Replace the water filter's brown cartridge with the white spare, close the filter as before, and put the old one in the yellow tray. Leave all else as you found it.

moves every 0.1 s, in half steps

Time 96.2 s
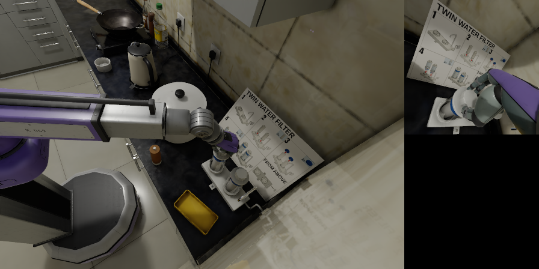C555 R537651339499600501600501507034t515523622i524572623m506572623r492529568l484530559e485600329

R498498500498610498500t502513497i498492499m500491498r500499496l500501499
R498498500498612500500t502515496m500490497r500500496l500501499
R498498500498612500500t502519494i498489498m500488496
R498498498498612500500t503520494i498488498
R498498498496612501500t503522493i498487498m500487496r500501497
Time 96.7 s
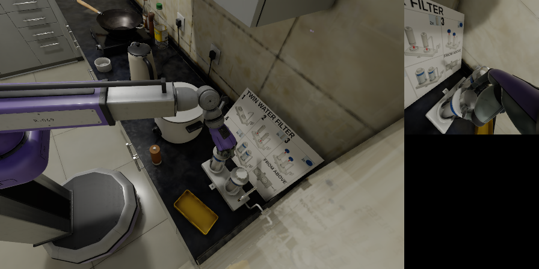C555 R537651338500600502562501421034t516523622i524572623m506572623r492528565l483531557e490600350

R498498498496612503500t503524492i498486497m500486495
R498498500498612502500t502525491
R498498500498612502500t502524492
R498498500498610502500t502525491
R498498498500604502500t502527490i498485497m500485495
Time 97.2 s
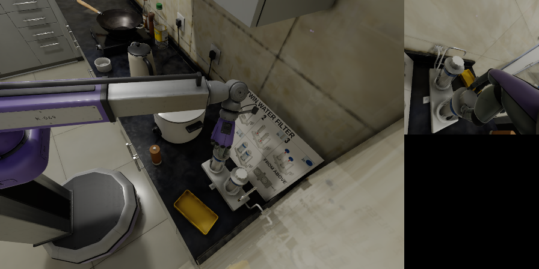C555 R537651339501600500470501404033t516523622i524572623m506572623r492529564l483531557e514600361

R498498498500568502500t502528490
hold
hold
Rt502526491i497486497m499486495
hold
